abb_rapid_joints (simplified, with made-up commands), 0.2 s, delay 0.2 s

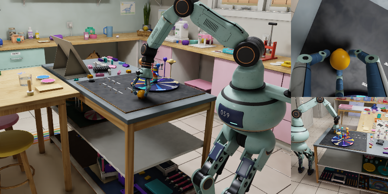R joints 69 50 91 38 45 -4, 233 -484 802, 27 14 -95, -4 -99 -16, 55, tips 0 -36 147, 30 17 147, -31 18 147. Torso joints 260. Base. Camera 1121 776 1331, -55 -76 -34, -81 58 2
MoveAbsJ [68.7,49.9,91.1,37.8,44.8,-4.5], v10, fine, tool0;
g_MoveTo 55.4;
Set_thumb [0.0,-36.1,146.5];
Set_index [30.3,17.5,146.8];
Set_middle [-31.1,18.0,146.9];
Set_torso [259.7];
Set_base [0.0,0.0,0.0];

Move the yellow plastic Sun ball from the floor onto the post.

MoveAbsJ [68.6,49.9,91.0,37.7,44.8,-4.4], v10, fine, tool0;
g_MoveTo 34.0;
Set_thumb [0.0,-32.2,146.6];
Set_index [25.0,14.1,146.0];
Set_middle [-25.6,14.5,146.0];
Set_base [-0.1,0.0,0.0];
